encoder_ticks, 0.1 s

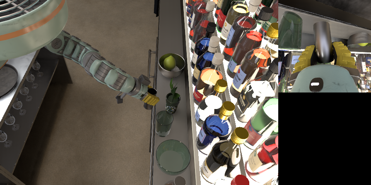R joints 85 2 -21 29 -4 -32 -74, 475 -348 1375, 63 -34 -70, 35 93 -13, 37. Torso joints 1126. Camera 66 -739 2117, 40 46 -79, 76 -65 1
3010,2066,1804,2380,2007,1680,1208,37,1126

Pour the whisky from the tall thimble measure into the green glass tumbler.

3012,2072,1813,2381,2003,1673,1208,27,1126
